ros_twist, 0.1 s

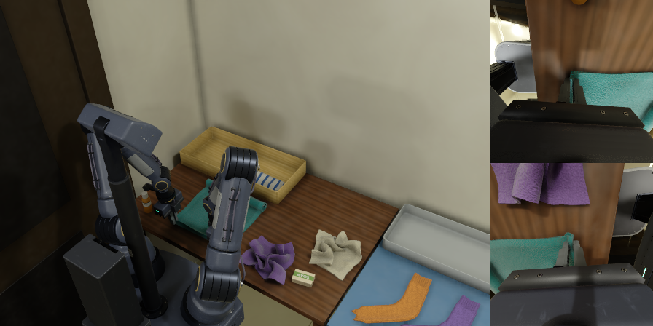R 324 -10 20, 9 1 -100, -100 0 -9, 8. L 319 226 21, 9 0 -100, 100 0 9, 5. Base. Camera -607 -828 1376, 62 47 -63, 57 -82 -5

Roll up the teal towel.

right_twist: {linear: {x: -0.002, y: 0.003, z: 0.069}, angular: {x: -0.03, y: 0.04, z: 0.00}}
right_gripper: {position: 0.007}
left_twist: {linear: {x: 0.005, y: 0.002, z: 0.068}, angular: {x: 0.02, y: 0.03, z: 0.00}}
left_gripper: {position: 0.005}
cmd_vel: {linear: {x: 0.000, y: 0.000}, angular: {z: 0.00}}
